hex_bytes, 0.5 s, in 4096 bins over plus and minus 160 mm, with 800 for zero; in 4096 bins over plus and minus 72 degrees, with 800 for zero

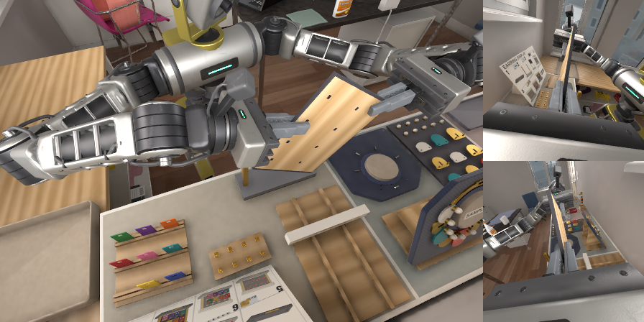R 84 270 247, 90 31 31, 33 -1 -94, 6. L 222 279 296, -93 18 -33, -33 1 94, 6. Base. Camera 1491, -2 83 55, 100 3 0

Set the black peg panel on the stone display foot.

800800800800800800FFF8008007FF7FE7F78028B1800800800
